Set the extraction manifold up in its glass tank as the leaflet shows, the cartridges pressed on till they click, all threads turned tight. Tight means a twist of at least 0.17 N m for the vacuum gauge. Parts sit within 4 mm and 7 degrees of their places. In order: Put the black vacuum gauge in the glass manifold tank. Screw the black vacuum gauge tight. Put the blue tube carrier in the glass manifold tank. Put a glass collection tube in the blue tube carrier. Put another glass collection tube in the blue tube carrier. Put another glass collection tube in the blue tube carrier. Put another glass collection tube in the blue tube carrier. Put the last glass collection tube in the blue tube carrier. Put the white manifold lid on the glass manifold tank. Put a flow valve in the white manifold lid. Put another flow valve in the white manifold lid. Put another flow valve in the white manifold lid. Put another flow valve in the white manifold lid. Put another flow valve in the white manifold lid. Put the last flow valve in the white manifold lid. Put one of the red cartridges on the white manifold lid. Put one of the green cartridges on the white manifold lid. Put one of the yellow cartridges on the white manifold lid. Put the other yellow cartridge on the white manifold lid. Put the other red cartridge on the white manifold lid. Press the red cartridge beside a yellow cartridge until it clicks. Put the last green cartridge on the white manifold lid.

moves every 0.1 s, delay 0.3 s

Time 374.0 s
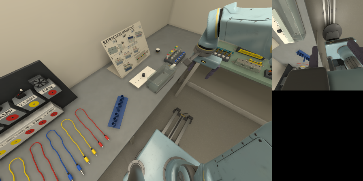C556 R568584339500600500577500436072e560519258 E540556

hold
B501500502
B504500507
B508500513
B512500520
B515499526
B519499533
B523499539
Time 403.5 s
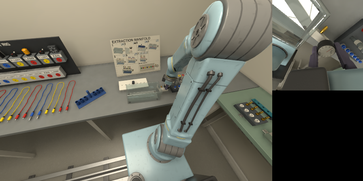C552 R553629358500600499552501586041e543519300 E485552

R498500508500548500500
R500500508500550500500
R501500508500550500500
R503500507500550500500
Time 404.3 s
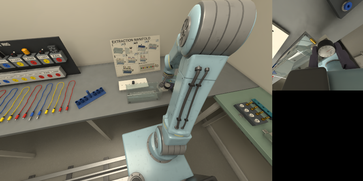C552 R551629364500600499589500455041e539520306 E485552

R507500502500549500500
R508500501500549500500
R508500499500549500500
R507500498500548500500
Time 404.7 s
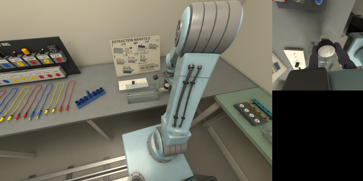C552 R554629366500600500537500407041e536521308 E485552

R506500497500547500500
R505500497500538500500
R503500497500525500500
R501500499500513500500
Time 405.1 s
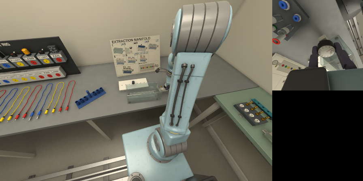C552 R557629366500600500465500406041e534522310 E485552

hold
hold
R500500500500500500500
hold
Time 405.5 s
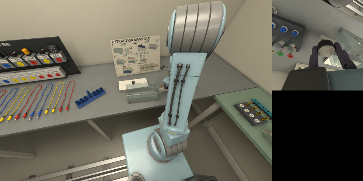C552 R559629365500600500430500429041e532522310 E485552

hold
hold
R500500500500500500511
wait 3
R500500500500499500500
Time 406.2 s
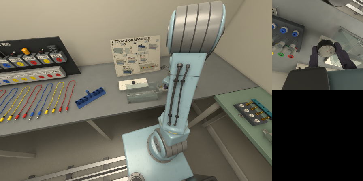C552 R559629365500600500429500430041e532522310 E485552

R500500502500492500500
R500500505500482500500
R497500506500467500500
R492500506500454500500
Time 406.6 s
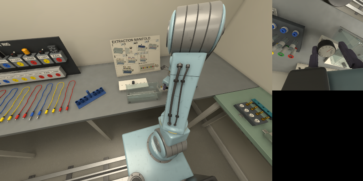C552 R559629365500600500429500429052e532522310 E485552

R490499504500449500500
R489500501500447500500
R489500498500447500500
R489500497500446500500
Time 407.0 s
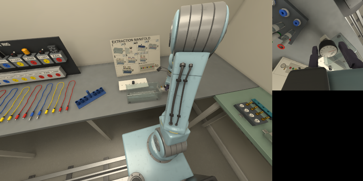C552 R558629368500600500469500405052e534522311 E485552

R490500495500447500500
R492500492500448500500
R494499491500448500500
R495500490500448500500
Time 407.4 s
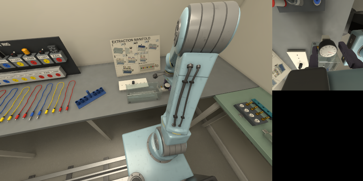C552 R553629367500600500548500412052e537522309 E485552

R497500490500448500500
R499500489500449500500
R502500489500449500500
R503500490500451500500
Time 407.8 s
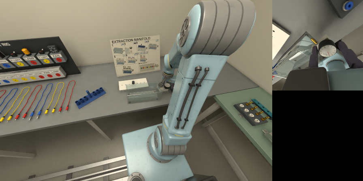C552 R550629363500600499596500473052e539520305 E485552

R505500492500452500500
R507500493500452500500
R508500494500451500500
R509500495500452500500
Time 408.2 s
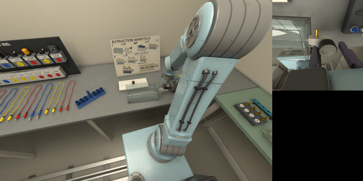C552 R550629359500600499588501547052e542519301 E485552

R509500497500453500500
R509500499500453500500
R510500500500452500500
R508500502500461500500
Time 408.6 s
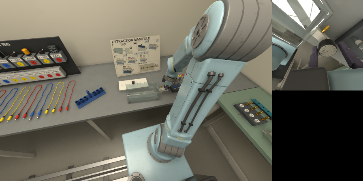C552 R554629356500600499534501594052e544519299 E485552

R505500505500471501486
R501500504500483501500
R500500502
hold
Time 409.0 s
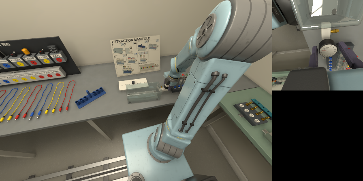C552 R557629356500600499469501595052e546519299 E485552

hold
R500500500500500500496
hold
hold
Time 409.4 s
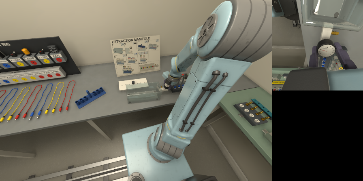C552 R558629357499600499455500589041e547519300 E485552

R498500500500509500500
R497499499500519500500
R494499499500532500500
R492499500500543500500
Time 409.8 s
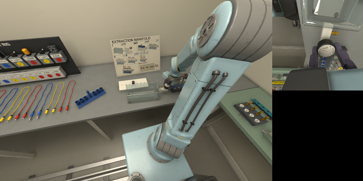C552 R558629357499600499456500590041e547519300 E485552

R492499501500548500500
R492499503500549500500
R492499505500550500500
R493499506500550500500
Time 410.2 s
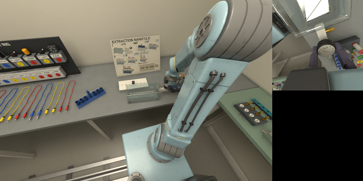C552 R555629357499600499508501600041e545519300 E485552

R494499507500550500500
R496499508500549500500
R498499509500548500500
R499499510500550500500
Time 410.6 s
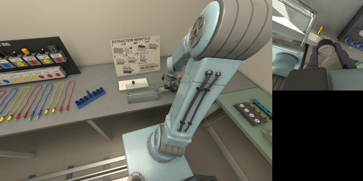C552 R552629358499600500574501567041e543519301 E485552

R501499510500550500500
R503499510500549500500
R504500509500550500500
R506500508500549500500
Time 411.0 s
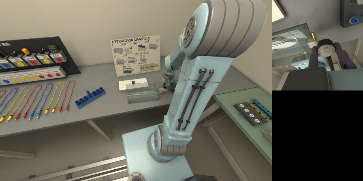C552 R550629362500600500600500501041e541520303 E485552

R508500507500550500500
R509500506500549500500
R510500505500549500500
R510500503500549500500
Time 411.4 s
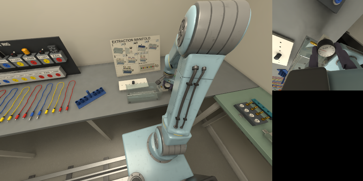C552 R552629365500600500574500433041e538521306 E485552

R511500501500549500500
R511500499500549500500
R511500498500549500500
R510500496500548500500
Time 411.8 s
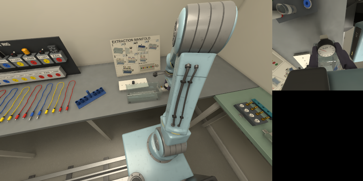C552 R555629367500600500509500400041e536522309 E485552

R508499496500537500500
R505499496500525500500
R504499498500513500500
hold
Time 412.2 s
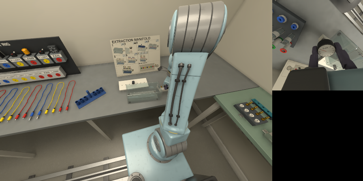C552 R558629366500600500442500419041e533522310 E485552

R502499499
hold
R500500500
hold
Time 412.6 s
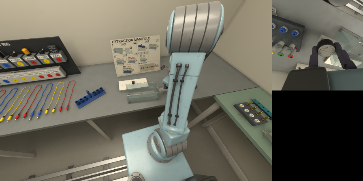C552 R559629366500600500429500430041e532522311 E485552

hold
hold
R500500500500500500511
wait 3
R500500500
R500500502500492500500
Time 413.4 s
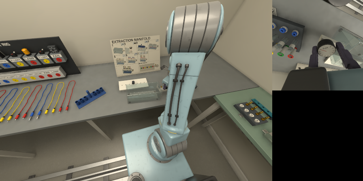C552 R559629366500600500429500430051e532522311 E485552

R500500505500482500500
R497500506500468500500
R492499505500455500500
R490499503500449500500
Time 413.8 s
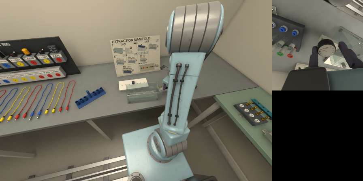C552 R559629366500600500432500426052e532523311 E485552

R489500501500447500500
R489500499500447500500
R489500497500446500500
R490500495500447500500
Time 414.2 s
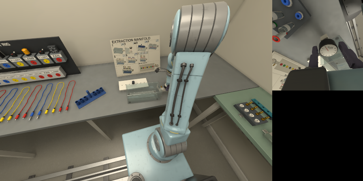C552 R556629368500600500487500401052e535522311 E485552

R491500493500447500500
R493500491500446500500
R496500490500448500500
R498500489500447500500
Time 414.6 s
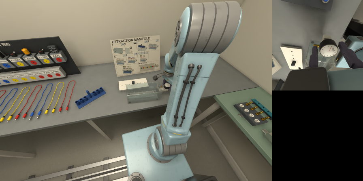C552 R551629367500600499563500422052e537521308 E485552

R499500489500448500500
R501499490500448500500
R504500490500448500500
R506500491500449500500
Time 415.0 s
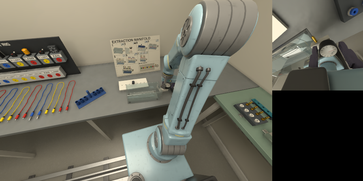C552 R549629362500600499600500492052e540520305 E485552

R507500492500452500500
R508500493500452500500
R509500495500452500500
R509500498500453500500
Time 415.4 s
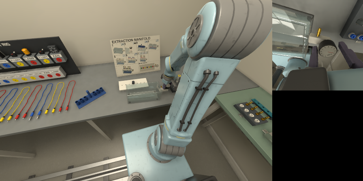C552 R551629358500600499577501564052e542519301 E485552

R510500499500453500500
R510500500500454500500
R507500503500462501500
R503500505500474501486
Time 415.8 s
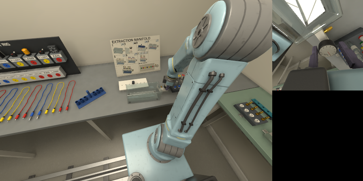C552 R554629356500600499515501599052e544519299 E485552

R501500504500486500500
hold
hold
hold
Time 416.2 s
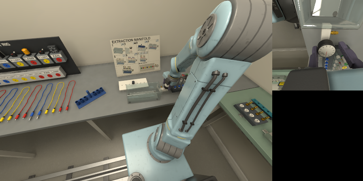C552 R557629357499600499460500592050e547519300 E485552

R500500502501500500495
hold
hold
R498500500500509500500
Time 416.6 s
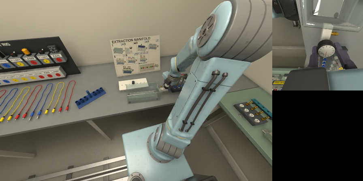C552 R558629357500600499456501590041e547519300 E485552

R497499499500519500500
R494499499501532500500
R493499499500543500500
R492499501500549500500
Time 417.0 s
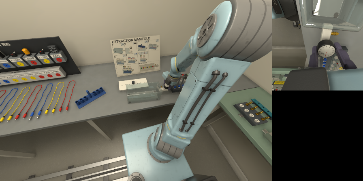C552 R557629357499600499460501592041e547519300 E485552

R492499502500548500500
R493499503500548500500
R493499504500548500500
R494499506500549500500
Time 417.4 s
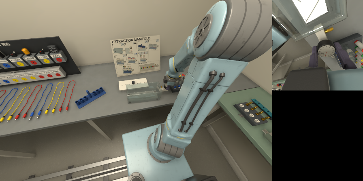C552 R555629357500600499518501598041e545519300 E485552

R495499507500549500500
R497499507500548500500
R498499507500548500500
R500499508500547500500
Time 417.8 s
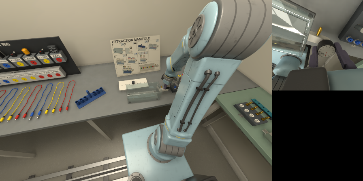C552 R551629359500600499579501561041e542519301 E485552

R501499508500548500500
R503500507500549500500
R504500507500548500500
R505500506500548500500
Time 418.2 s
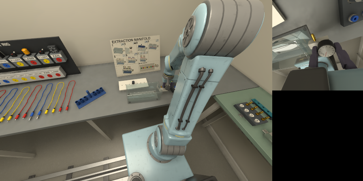C552 R550629362500600500600500493041e540520304 E485552

R506500505500549500500
R507499504500548500500
R507499502500549500500
R508500501500548500500
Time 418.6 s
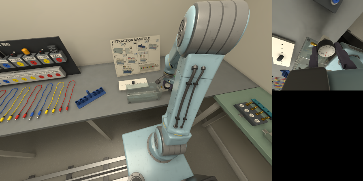C552 R552629365500600500570500428041e538521307 E485552

R507500500500547500500
R507500498500546500500
R506499497500543500500
R504499497500535500500
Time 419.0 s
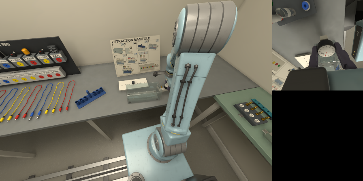C552 R555629367500600500505500400041e535522309 E485552

R503499497500527500500
R502499498500520500500
R501499499500513500500
R500499499500507500500
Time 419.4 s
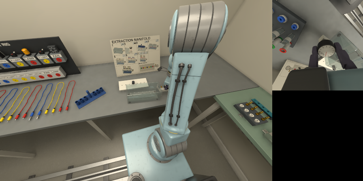C552 R558629366501600500445500416041e533522310 E485552

hold
hold
R499499500500500500511
hold
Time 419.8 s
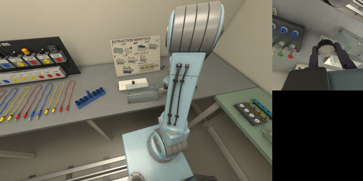C552 R559629365501600500429500430041e532522311 E485552

hold
hold
R499498500
R500490500
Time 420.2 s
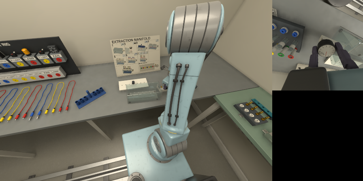C552 R559629365501600500429500430047e532522311 E485552

R499479500
R495468500500498500500
R487463499500497500500
R475467498500495500500
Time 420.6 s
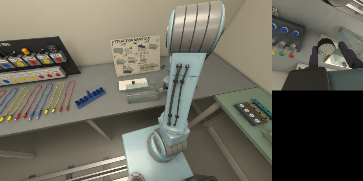C552 R559627365501600500428500430052e532522309 E485552

R463476498500493500476
R454486498500491500500
R450495497500490500500
R449501497500490500500
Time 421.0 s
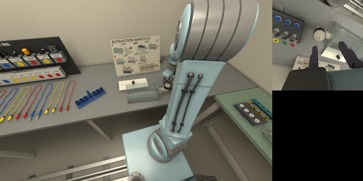C552 R553613365501600500432500427052e533518298 E485552

R447505497500489500500
R449506496500490500500
R450506497499490501500
R448506497499490501500
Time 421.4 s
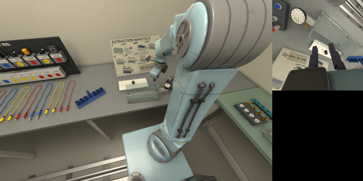C552 R531609364501600500443501418028e532517292 E485552

R449507497500490500500
R449507496500490500500
R448506497500490501500
R448506498500490501500
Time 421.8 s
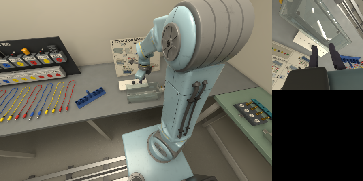C552 R508612362501600499456500410028e526518294 E485552

R449506497500489500500
R449507497500490500500
R449507497500490501500
R449506497500490501500
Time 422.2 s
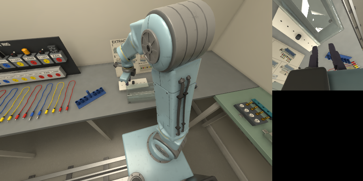C552 R485615360500600499471500404028e516520297 E485552

R448506497501490500500
R449506497501490500500
R448506497500490500500
R447507498500490501500
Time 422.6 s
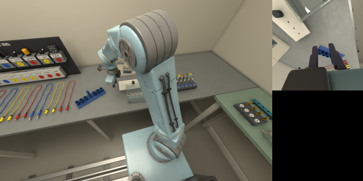C552 R463618359500600499486499401028e505525301 E485552

R448508497500490501500
R450508497500490500500
R451508498500490500500
R457509498500491500500
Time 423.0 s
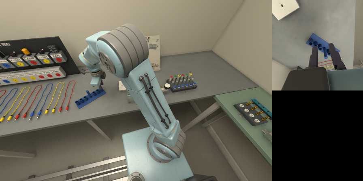C552 R440621357500600500501500400028e492532305 E485552

R467510498500493501500
R480510499500496501500
R492508500
R498504500
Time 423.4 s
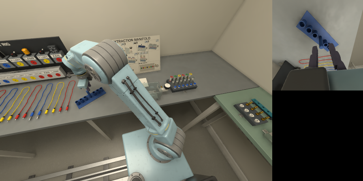C552 R419625356501600499516499401028e479542309 E485552

R499502500
hold
hold
R501505500
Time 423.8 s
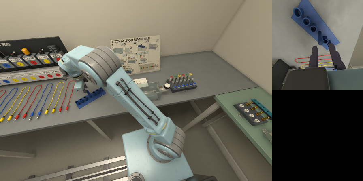C552 R413628355500600499519499402028e475546310 E485552

R501510501
R500514501
R500515500
R500514499
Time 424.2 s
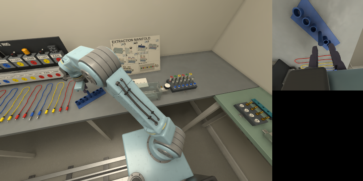C552 R413630355500600500519500402028e474546310 E485552

R500511500
R500509499
R500507499
R500505498
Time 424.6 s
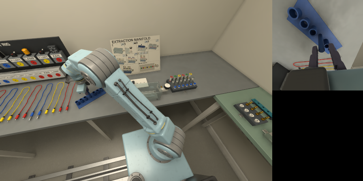C552 R413636355500600499519499402028e473548311 E485552

hold
R501500499
R500500499500500500484
hold
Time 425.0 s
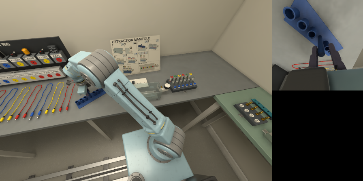C552 R413639355500600499519499402028e472549311 E485552

hold
hold
R500500501500500500494
hold
